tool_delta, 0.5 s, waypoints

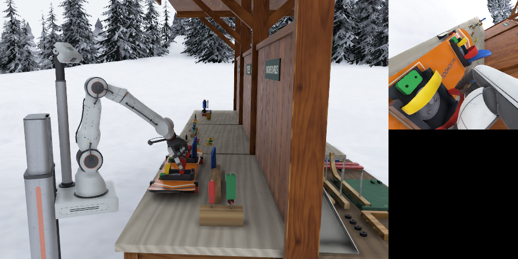R -75 552 1991, 39 92 -4, 5 3 100, 72, tips 19 3 177, 20 128 178, 9 64 89, -15 61 80, -31 60 72. Base. Camera 677, 0 17 99, 100 0 0

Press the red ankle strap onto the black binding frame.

R511499523501501499486t504546497i504454495m500500500r500500500l501500500 B500500500
